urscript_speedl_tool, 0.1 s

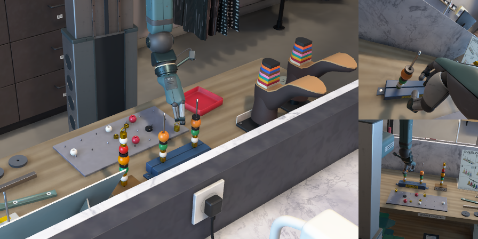R 45 939 1461, 22 97 2, 10 0 -100, 17, tips 17 24 106, 17 70 107, 6 43 73. Base. Camera 1048, 2 54 84, 100 -4 0

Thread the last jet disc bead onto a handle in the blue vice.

speedl(in_tool([-0.139, -0.154, 0.072, 0.03, -0.26, -0.19]), a=5)
rq_move(204)
set_thumb([0.000, 0.000, 0.000])
set_index([0.000, 0.000, 0.000])
set_middle([0.000, 0.000, 0.000])
set_base([0.000, 0.000, 0.00])
